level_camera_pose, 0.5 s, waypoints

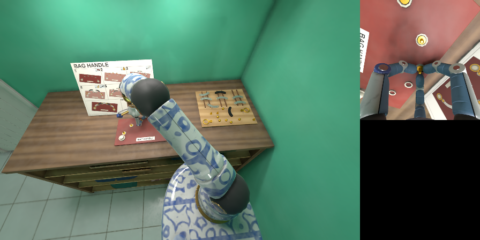R -230 693 473, 0 100 -1, -10 1 100, 15, tips 0 -16 132, 13 8 132, -14 8 133. Base. Head -6 56. Camera 711, 0 82 57, 100 0 0
R443673368500600499490501600015t500500500i500500500m500500500 B500500500 E500500

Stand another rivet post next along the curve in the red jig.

R456662370500600500490500600020t500498500i501500500m498501500
